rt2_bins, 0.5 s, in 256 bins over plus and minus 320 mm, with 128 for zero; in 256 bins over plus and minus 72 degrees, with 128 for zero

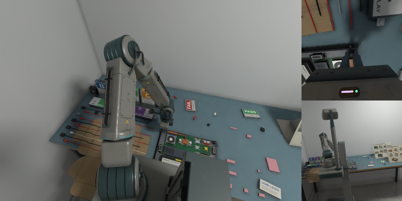R -19 -371 43, 0 0 -100, 0 -100 0, 16. Base. Head -74 49. Camera -56 75 815, 18 -64 -75, -96 -27 0

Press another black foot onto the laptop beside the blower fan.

0 128 128 124 128 128 128 255 128 128 128 128 128
